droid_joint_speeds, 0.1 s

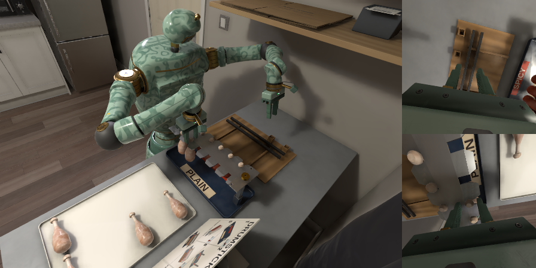R joints 98 42 -67 118 -130 136 28, 424 -162 187, -6 6 -100, -3 -100 -6, 36. L joints 120 49 -95 106 -122 104 24, 544 231 196, 26 -1 -97, -2 -100 0, 36. Torso joints 244. Base. Camera 865 -545 754, -52 52 -68, 66 75 6

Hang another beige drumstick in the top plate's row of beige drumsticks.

[0.27, 0.24, 0.02, -0.02, 0.17, 0.17, -0.27, 0.68, 0.00, -0.01, 0.00, 0.00, 0.00, 0.00, 0.00, 0.67, 0.000, 0.000, 0.000, 0.00]
